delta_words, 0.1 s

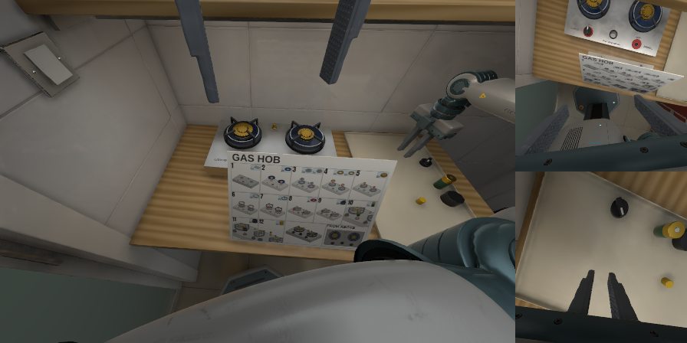R 579 494 468, -1 100 -1, 19 -1 -98, 27. L 18 90 197, 1 100 0, 96 -1 27, 128. Base. Camera 585, 0 80 60, 100 0 0

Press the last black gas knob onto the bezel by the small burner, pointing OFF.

R right 73 down 16 away 3 ccw 12 L right 0 B500500500
